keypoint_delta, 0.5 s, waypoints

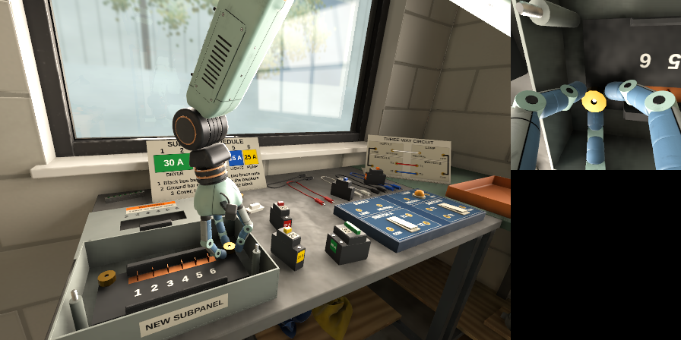R -42 301 418, 21 98 -2, -97 21 9, 23, tips 0 -20 147, 17 10 146, -17 9 146. Base. Camera 330, 1 30 95, 100 -5 0

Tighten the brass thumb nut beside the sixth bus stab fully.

R499501501484503501519496497t500514493i485491492m515491492 B500500500
